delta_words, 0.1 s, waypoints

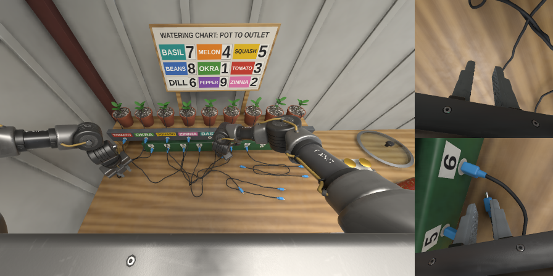R 106 731 452, 19 91 36, 55 21 -81, 20. L -408 647 291, -8 99 7, 63 0 78, 27. Base. Head 0 52. Camera 780, 0 79 62, 100 0 0

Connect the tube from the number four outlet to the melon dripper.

R left 1 down 26 tipaway 0 close 1 L right 0 B500500500 E498500
